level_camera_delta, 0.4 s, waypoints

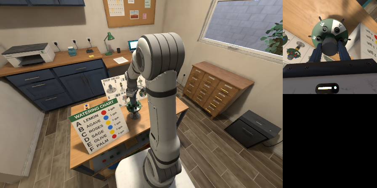R -62 540 508, 0 100 0, -35 0 -94, 40. Base. Camera 743, 0 68 73, 100 0 0

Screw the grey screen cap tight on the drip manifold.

R500500500500571500495 B501500500
